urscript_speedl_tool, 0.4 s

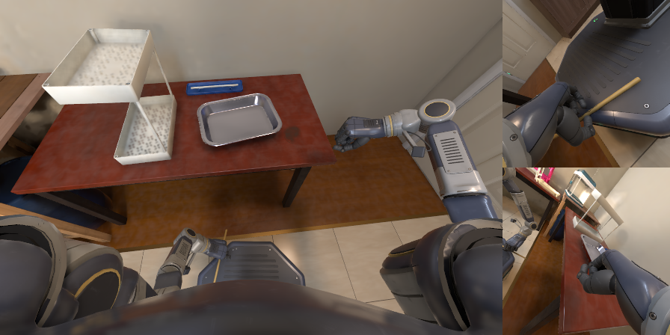R 284 480 366, -34 94 7, -92 -34 21, 0, tips 34 65 102, 21 42 63, 6 40 64, -10 37 59, -22 37 54. L -148 954 84, 0 100 0, -98 0 20, 8, tips 17 -31 107, 18 -63 108, 7 -43 74, -10 -40 66, -21 -39 60. Base. Head 0 59. Camera 1212, 0 86 51, 100 0 0

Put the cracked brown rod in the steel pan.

speedl(in_tool([0.000, 0.000, 0.000, 0.00, 0.00, 0.00]), a=5) # right
rq_move(255) # right
set_thumb([0.000, 0.000, 0.000]) # right
set_index([0.000, 0.000, 0.000]) # right
set_middle([0.000, 0.000, 0.000]) # right
set_ring([0.000, 0.000, 0.000]) # right
set_little([0.000, 0.000, 0.000]) # right
speedl(in_tool([0.000, 0.000, 0.014, 0.00, -0.01, 0.03]), a=5) # left
rq_move(235) # left
set_thumb([0.000, 0.000, 0.000]) # left
set_index([0.000, 0.000, 0.000]) # left
set_middle([0.000, 0.000, 0.000]) # left
set_ring([0.000, 0.000, 0.000]) # left
set_little([0.000, 0.000, 0.000]) # left
set_base([0.000, 0.000, 0.000])
set_head([0.00, 0.00])
